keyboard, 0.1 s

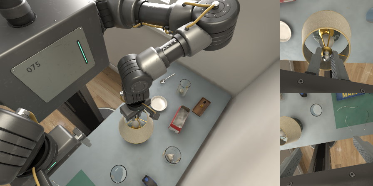R -169 401 40, 0 100 0, -63 0 -78, 110. L -10 601 243, 0 100 0, -78 0 -63, 21. Base. Camera 840, 1 86 51, 100 -1 0

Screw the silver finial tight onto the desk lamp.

L> q12
